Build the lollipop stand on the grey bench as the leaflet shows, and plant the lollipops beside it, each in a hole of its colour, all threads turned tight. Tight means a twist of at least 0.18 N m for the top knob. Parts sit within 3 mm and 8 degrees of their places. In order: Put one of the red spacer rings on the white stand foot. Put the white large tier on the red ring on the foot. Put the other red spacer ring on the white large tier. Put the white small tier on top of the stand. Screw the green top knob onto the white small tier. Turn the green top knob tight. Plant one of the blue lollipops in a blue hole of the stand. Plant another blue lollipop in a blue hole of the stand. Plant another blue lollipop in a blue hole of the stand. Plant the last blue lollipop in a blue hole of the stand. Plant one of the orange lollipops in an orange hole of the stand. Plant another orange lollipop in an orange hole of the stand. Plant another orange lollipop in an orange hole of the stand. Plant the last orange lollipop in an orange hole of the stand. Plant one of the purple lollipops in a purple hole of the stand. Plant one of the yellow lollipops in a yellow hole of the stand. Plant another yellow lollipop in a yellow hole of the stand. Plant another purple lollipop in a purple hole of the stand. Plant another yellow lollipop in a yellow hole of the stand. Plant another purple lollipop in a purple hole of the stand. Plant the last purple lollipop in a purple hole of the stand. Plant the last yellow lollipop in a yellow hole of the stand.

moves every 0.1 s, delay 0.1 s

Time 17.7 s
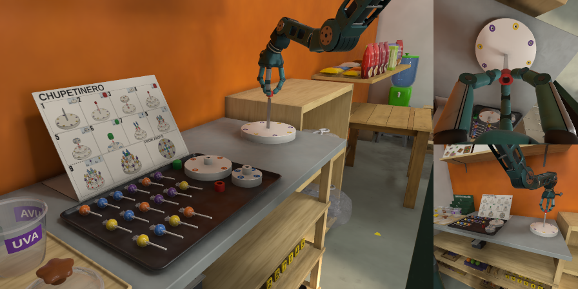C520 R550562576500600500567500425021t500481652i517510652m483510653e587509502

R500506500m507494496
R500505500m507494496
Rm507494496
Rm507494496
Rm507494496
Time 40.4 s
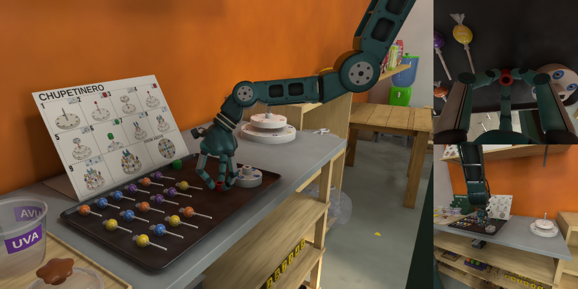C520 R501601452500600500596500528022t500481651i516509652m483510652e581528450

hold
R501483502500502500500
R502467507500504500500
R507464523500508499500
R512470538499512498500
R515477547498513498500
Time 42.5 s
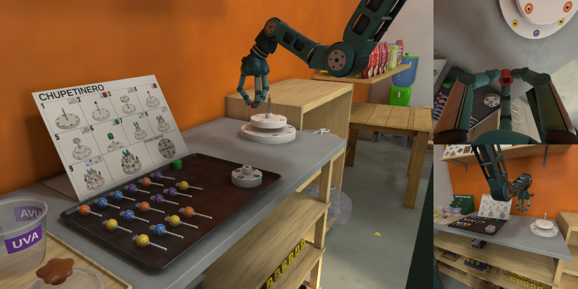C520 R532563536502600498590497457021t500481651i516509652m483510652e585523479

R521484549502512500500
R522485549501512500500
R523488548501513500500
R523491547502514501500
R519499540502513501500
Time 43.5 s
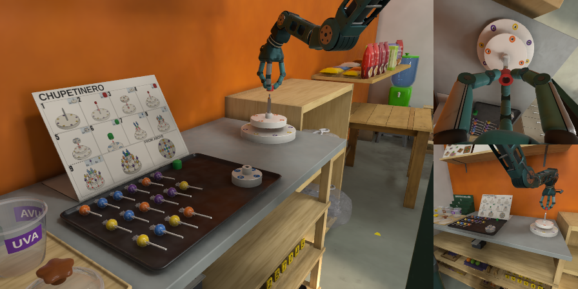C520 R551557576500600500568500426021t500481651i516509652m483510652e587508503

hold
hold
R500501500
R499503500
R499505499
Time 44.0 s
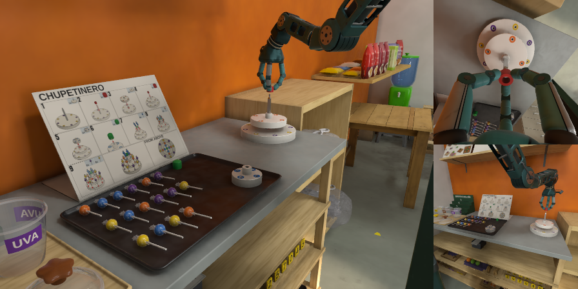C520 R551558576500600500568500426021t500481651i516509652m483510652e587509502

R500505500
R500505500
R500505500
R500506500
R500506500i493494496
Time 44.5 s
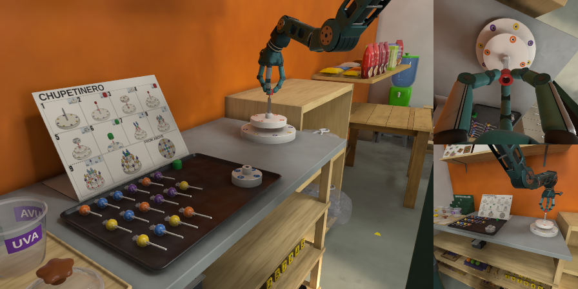C520 R550561576500600500568500426021t500481651i516509652m483510652e587509502

R500506500
R500506499
R500506500
R500505500i493494496
R500504500i493494496
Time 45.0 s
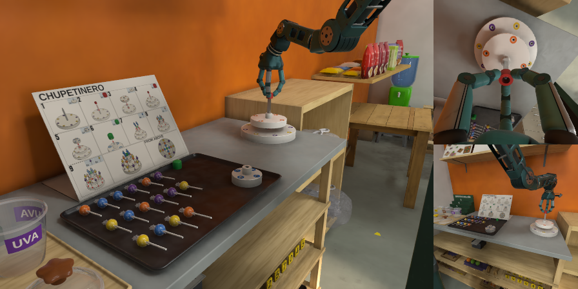C520 R550564576500600500568500426021t500481651i516509652m483510652e587509502

Ri493494496
Ri493494496
Ri493494496
Ri493494496
R500506500i493494496
R500517500i493494496
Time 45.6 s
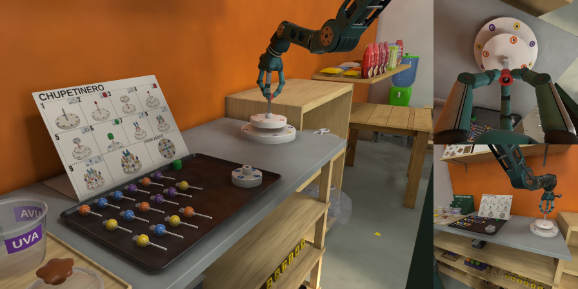C520 R550565576500600500568500426021t500481651i516509652m483510652e587509502

R500525500i493494497
R500526500i493494497
R501521500i493494496
R500514500i493494496
R500508500t500502499i496497498m503498499
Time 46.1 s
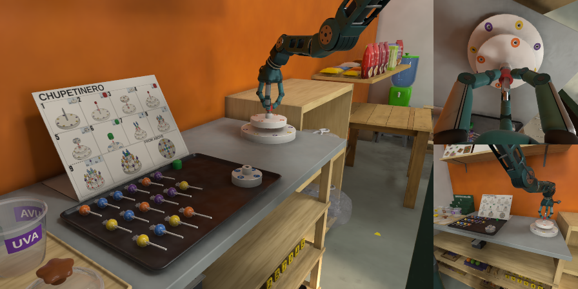C520 R550576576500600500568500426021t500481651i516509652m483510652e587508503

Rt500501500i500500501m501500500
Rt500499500i501501500m499500500
Rt500498500i501501500m499501500
Rt500497499i502501499m498501499
Rt500497500i502501500m497501500
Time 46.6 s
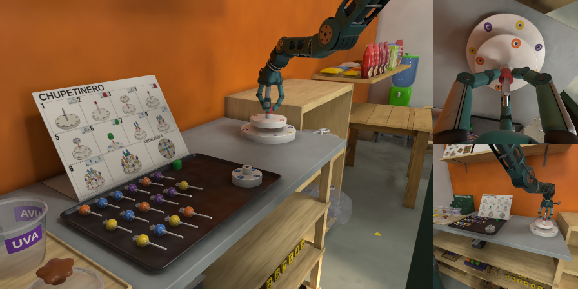C520 R550578576500600500568500426025t500479651i518510653m482510652e587508503

Rt500495501i506503500m495503500
hold
Rt500496501
hold
hold
Rm499501501
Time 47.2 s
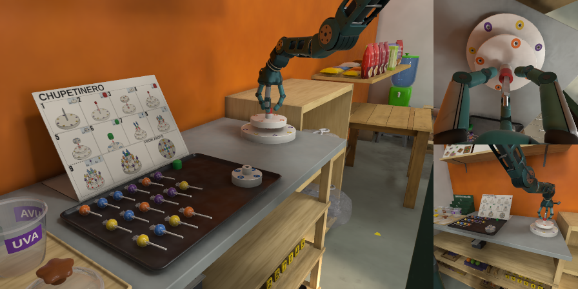C520 R550578576500600500568500426038t500472652i524514652m476514652e587508503

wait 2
R498484495500499500500
R496471487500497499500
R492475469499493498500
R488486453498490497500
R486494445497487497500
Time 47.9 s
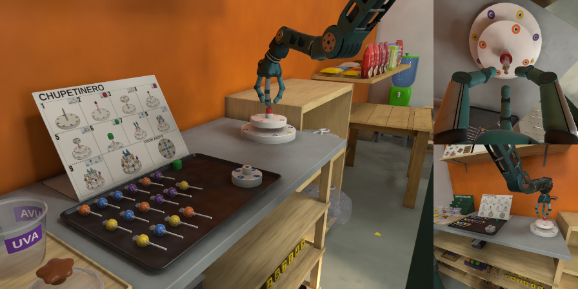C520 R548569567502600500573499431039t500472652i524514652m476514653e587513497

R485497444497485498500
R485500444497483498500
R486501445497481498500
R485503445496479499500
R483504446497478500500
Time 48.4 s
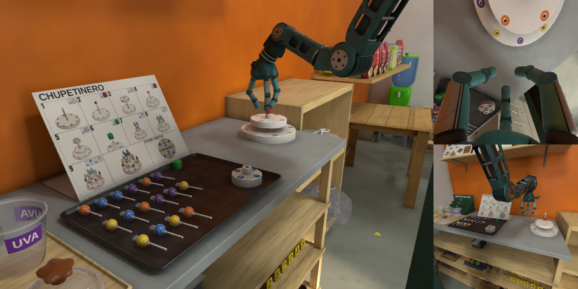C520 R540568537506600497590493457039t500472652i524514652m476514653e588524479

R482505446497476500500
R483505445498474500500
R483503446498474501500
R483502446498474502500
R484501446499473502500
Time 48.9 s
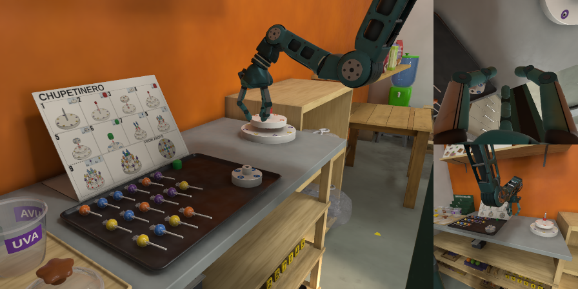C520 R531570508507600498600493501039t500472652i524514652m476514653e590528467

R485501446499473503500
R486502446499473503500
R487504446499472502500
R487509446499470503500
R488514450499469503500
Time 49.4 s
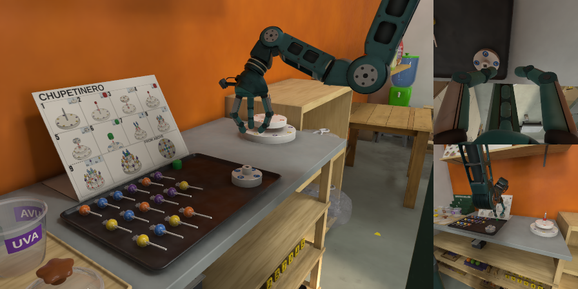C520 R523571479503600500586497551039t500472652i524514652m476514653e592530457

R492517465499476502500
R495517482499485502500
R498514493499493501500
R500509499
R500504501
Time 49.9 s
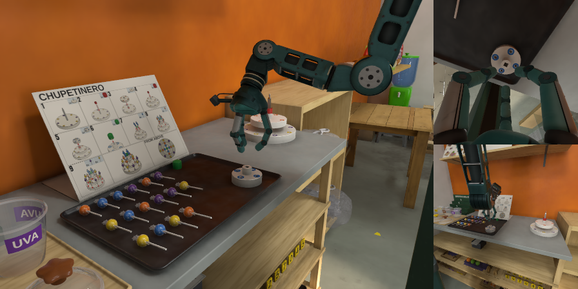C520 R520579466500600500565500576039t500472652i524514652m476514653e592531454

hold
hold
R500511500
R500523500
R500526500
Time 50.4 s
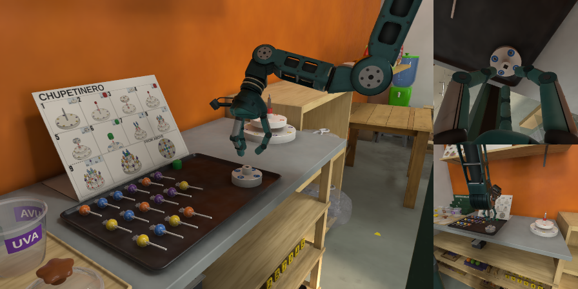C520 R520583466500600500566500575039t500472652i524514652m476514653e592531454

R500523500
R500520500
R500518500
R500513500
R500508500
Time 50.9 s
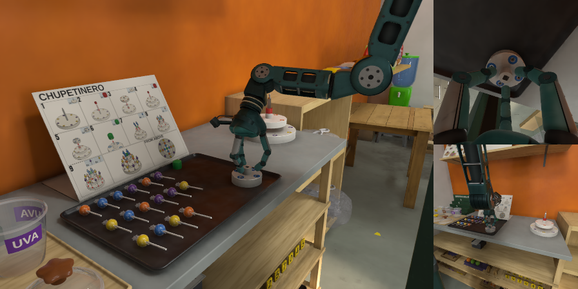C520 R520595466500600500566500575039t500472652i524514652m476514653e592531454

R500504500
hold
hold
Rt500503500i498499500m503498500
Rt500508500i493496500m508495500
Rt500512500i490494500m511494500
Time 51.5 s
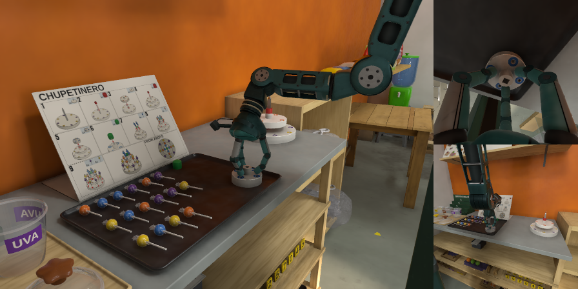C520 R520596466500600500566500575036t500474652i523513652m477513653e592531454

Rt500504500i497498500m503498499
Rt500504498i494497497m506496497
Rt500508495i489494493m512493493
Rt500512494i484491491m517490491
Rm516491491
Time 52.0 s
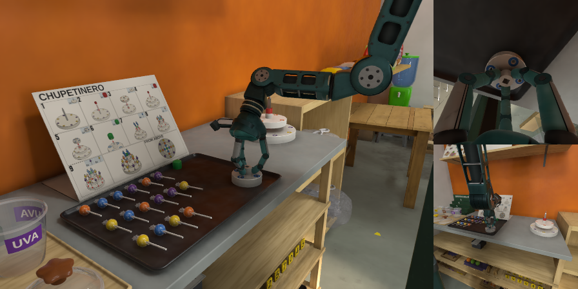C520 R520596466500600500566500575022t500481652i517510652m483510652e592531454

hold
hold
R501483501500501500500
R501467506500504500500
R504465521500512499500
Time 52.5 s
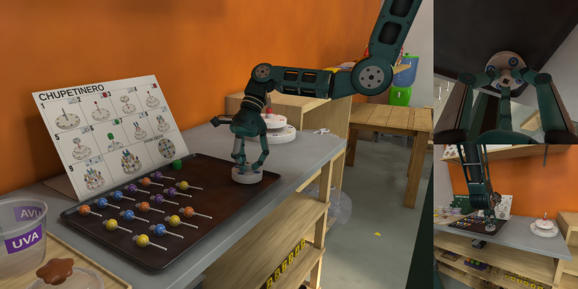C520 R520594466500600500566500575021t500481652i517510652m484509652e593531454

R507470536499520499500
R509475545499522499500
R510478548500521498500
R511481549501519498500
R512482549501518499500
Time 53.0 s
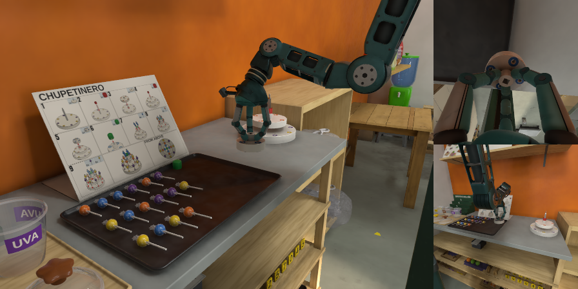C520 R525577487502600498588499547021t500481652i517510652m484509652e593530458

R513483548501518499500
R514483548500518499500
R514483548501517499500
R514483549501517499500
R513483548501517500500
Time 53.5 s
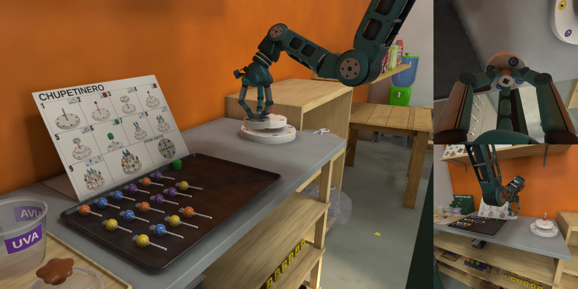C520 R532568514502600498599498515021t500481652i517510652m484509652e590528468

R513483548501517500500
R513483548501518500500
R513482548501518500500
R513482548502517500500
R514482548502517500500
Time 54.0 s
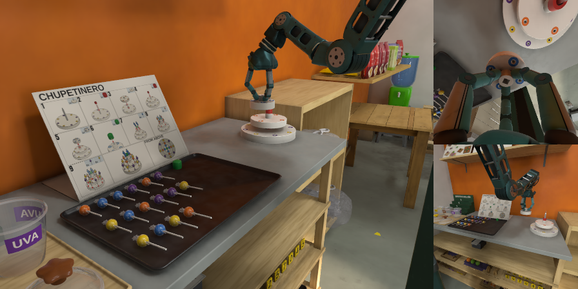C520 R539559540502600498598498482021t500481652i517510652m484509652e588522482

R514483548501518500500
R514483548501519500500
R515485549502521501500
R516489547502522501500i486491492m514491492
R513498537501519500500
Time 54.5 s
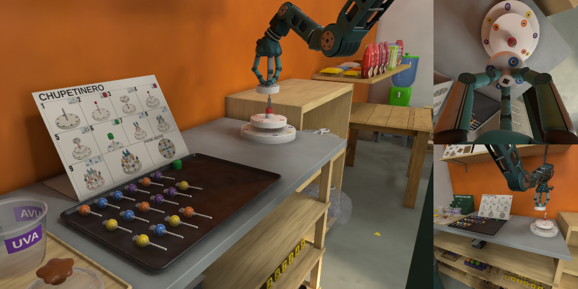C520 R546551564501600499588499452021t500481652i517510652m484509652e587512498

R508505525501515500500
R504507512501509500500
R501505503
R499503499
R499502498
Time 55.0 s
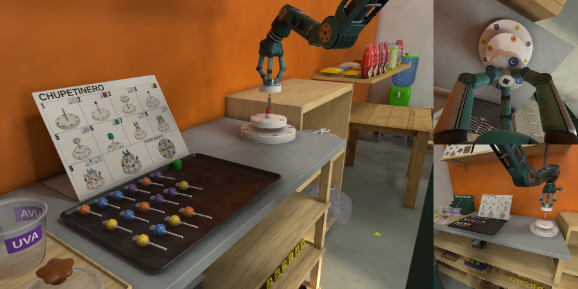C520 R550552576500600500574500433021t500481652i517510651m484509652e587507504

R500501499
hold
hold
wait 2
R500501500t500511495i486491493
R500503500i486491493
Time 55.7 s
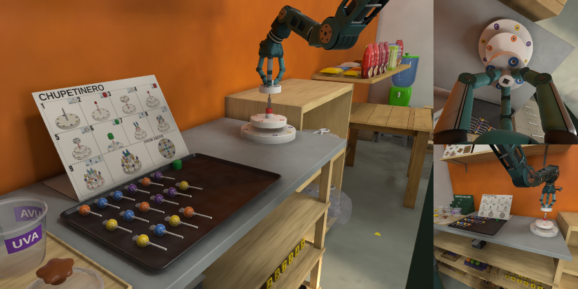C520 R550553576500600500575500433021t500481652i517510651m484509652e587508504

R500505500i486491493
R500506500i486490492m514491492
R500505500i486490492m514491492
R500505500i486490492m514491492
R500505500i486490492m514491492
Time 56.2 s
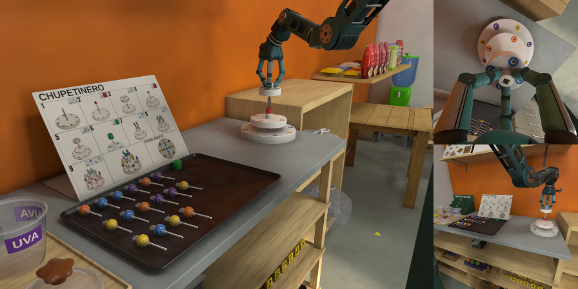C520 R550555576500600500575500433021t500481652i517510652m484509652e587508503

R500505500i486490492m514491492
R500505500i486490492m514491492
R500505499i486490492m514491492
R500505499i486490492m514491492
R500505500i486490492m514491492
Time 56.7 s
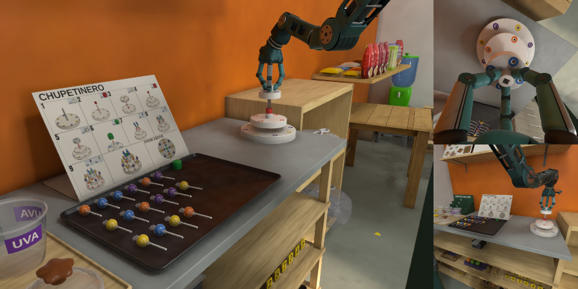C520 R550558576500600500575500433021t500481652i517510652m484509652e587508503

R500503500i486490492m514491492
R500501500i486490492m514491492
Ri486490492m514491492
Ri486490492m514491492
R500501500i486490492m514491492
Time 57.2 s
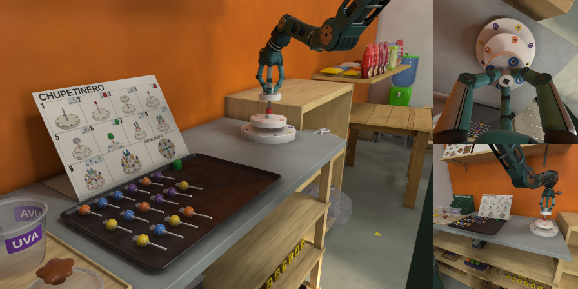C520 R550560576500600500575500433021t500481652i517510652m484509652e587508503

R500511500i486490492m514491492
R500521500i486490492m514491492
R500520499i486490492m514491492
R500513499t500509496i490492495m510493495
R500507499t500503499i496497499m504498499
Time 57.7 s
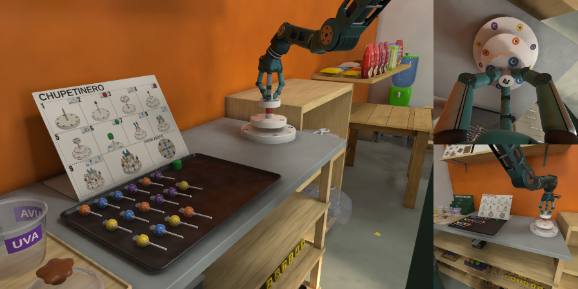C520 R550567576500600500574500433021t500481652i517510652m484509652e587509503

Rt500499500i501500500m499500500
Rt500499500m499501500
Rt500498499i501501499m498501499
Rt500498499i501501499
Rt500494500i505503500m495503500
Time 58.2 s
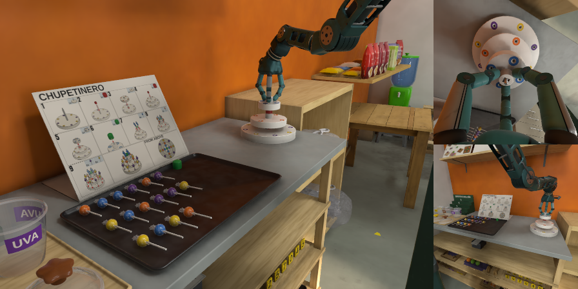C520 R550568576500600500575500433026t500479652i519511652m482510652e587509502

Rm495503501
Rt500496501
Rm497501500
hold
Rt500499500
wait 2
R498481498500499500500
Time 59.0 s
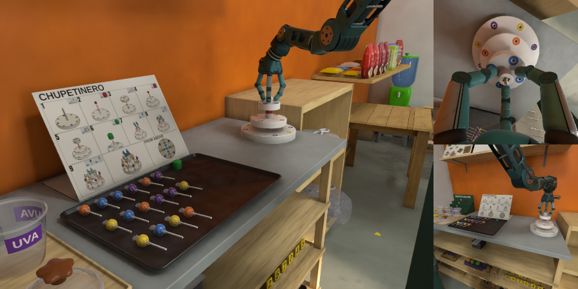C520 R550568576500600500575500433038t500473652i524514652m476514652e587509502

R494465494500497499500
R482467482499493498500
R469479469498490497500
R462490463498490497500
R461497463498491498500
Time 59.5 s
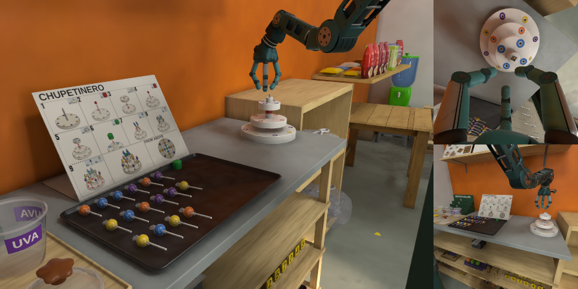C520 R543556568503600499580497441039t500472652i524514652m476514652e584510500

R461500463498491499500
R461502463499491500500
R462503462499492500500
R462503462499492500500
R462503462499492501500
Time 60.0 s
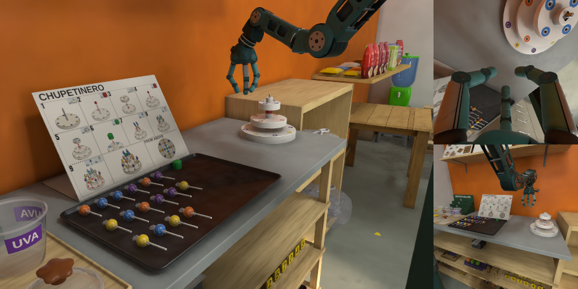C520 R522556548505600498589495455039t500472652i524514652m476514652e574512491

R462503462499492501500
R462503462499492501500
R462502462499492501500
R463502461500492501500
R464502461500492501500
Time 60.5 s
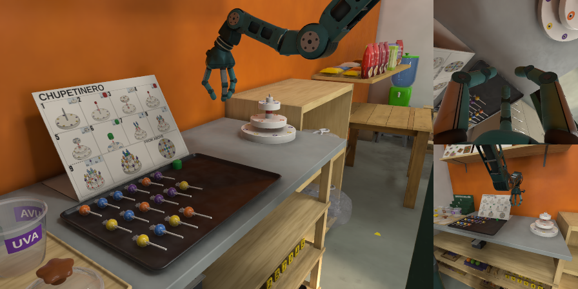C520 R501557527505600498595495469039t500472652i524514652m476514652e565512482

R464502460500492502500
R464501460500492502500
R464502459500493502500
R465501460501493502500
R468502462501493502500
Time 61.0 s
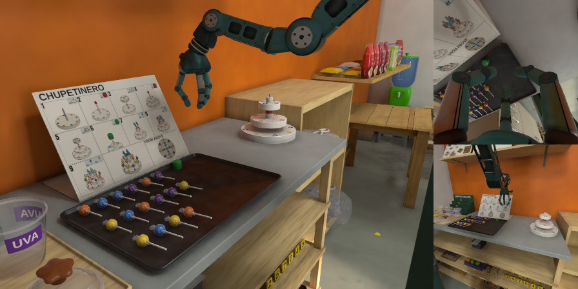C520 R482558506503600499599497483039t500472652i524514652m476514652e556508474

R472501467500494502500
R480501476500495502500
R488500486
R495500494500499501500
R499499499
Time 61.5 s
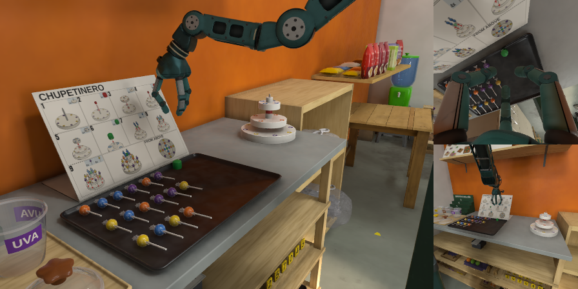C520 R469559490501600500600499493039t500472652i524514652m476514652e548504468

hold
hold
hold
R500504500e500504500
R500511500e500511500
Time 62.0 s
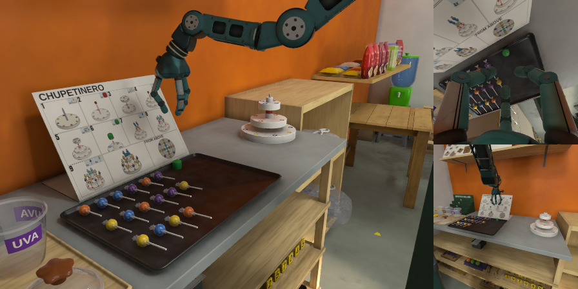C520 R468559490500600500600500493039t500472652i524514652m476514652e548504468

R500519500e500518500
R500524500e500521500
R500525500e500521500
R500522500e500520500
R500520500e500520500
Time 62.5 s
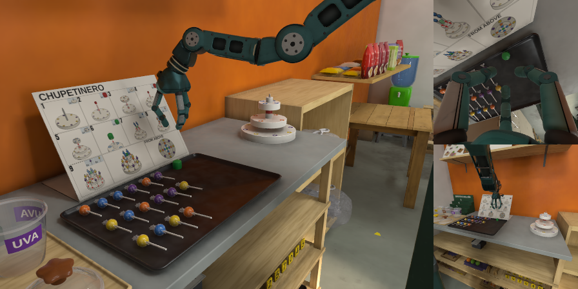C520 R468570490500600500600500493039t500472652i524514652m476514652e548513468

R500520500e500520500
R500519500e500520500
R500519500e500520500
R500519500e500520500
R500517500e500520500
